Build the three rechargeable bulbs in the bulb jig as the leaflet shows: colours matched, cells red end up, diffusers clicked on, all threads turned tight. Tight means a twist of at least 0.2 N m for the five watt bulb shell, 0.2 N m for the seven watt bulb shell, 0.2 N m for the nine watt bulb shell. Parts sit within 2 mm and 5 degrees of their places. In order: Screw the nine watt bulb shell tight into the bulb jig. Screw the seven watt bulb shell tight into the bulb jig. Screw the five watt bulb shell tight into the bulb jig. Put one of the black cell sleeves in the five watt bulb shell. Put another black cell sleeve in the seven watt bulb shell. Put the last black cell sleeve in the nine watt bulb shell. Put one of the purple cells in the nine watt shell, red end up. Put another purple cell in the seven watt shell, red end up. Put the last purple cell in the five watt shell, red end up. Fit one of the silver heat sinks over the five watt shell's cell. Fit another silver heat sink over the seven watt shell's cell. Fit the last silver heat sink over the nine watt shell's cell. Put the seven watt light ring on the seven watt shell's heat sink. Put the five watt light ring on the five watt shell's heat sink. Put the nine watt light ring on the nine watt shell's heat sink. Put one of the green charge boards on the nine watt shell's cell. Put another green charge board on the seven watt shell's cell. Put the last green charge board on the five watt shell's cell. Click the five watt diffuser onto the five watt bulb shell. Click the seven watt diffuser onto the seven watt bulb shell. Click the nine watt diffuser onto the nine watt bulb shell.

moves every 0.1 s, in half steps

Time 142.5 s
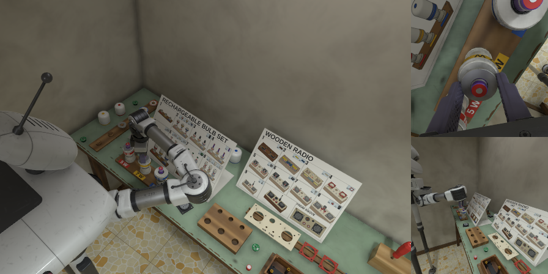C548 R451770464500600500502500400042e506714393

R501512502
hold
hold
R500502500500500500510
hold
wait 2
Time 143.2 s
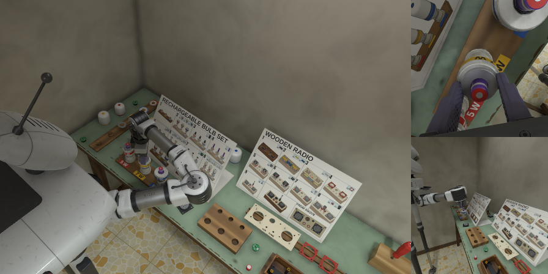C548 R451772464500600500503500400042e506715393

hold
hold
hold
hold
R500486500
R501470502500500500504
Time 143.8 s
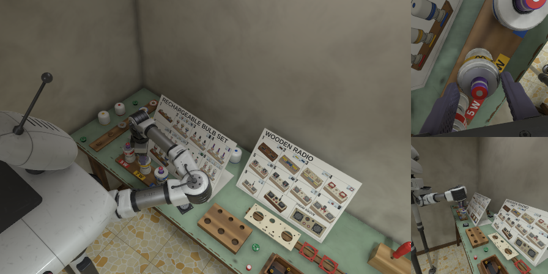C548 R451770464500600500503500400052e506714393

R499452505
R494442513
R481456534
R468478560
R455496585e473494600
